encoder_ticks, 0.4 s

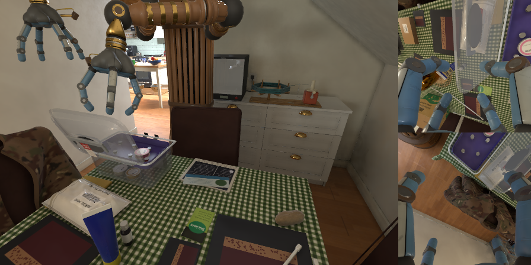R joints -41 102 82 86 83 99 145, 766 -241 522, 5 5 -100, 98 -20 4, 195, tips 0 -110 179, 109 0 179, 0 109 179, -109 0 179. L joints 28 95 -96 76 -100 71 -87, 911 125 382, 37 -2 -93, -70 -66 -26, 87, tips 0 53 178, 54 0 179, 0 -54 179, -54 0 178. Torso joints 416. Camera 1386 584 572, -86 -29 -42, -32 95 -1
1581,3209,2977,3031,2990,3170,3695,195,0,-110,179,109,0,179,0,109,179,-109,0,179,2362,3131,961,2918,910,2850,1058,87,0,53,178,54,0,179,0,-54,179,-54,0,178,416

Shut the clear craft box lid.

1582,3209,2978,3030,2991,3170,3695,195,0,-110,179,109,0,179,0,109,179,-109,0,179,2319,3095,948,2820,911,2826,1005,87,0,53,178,54,0,179,0,-54,179,-54,0,178,416
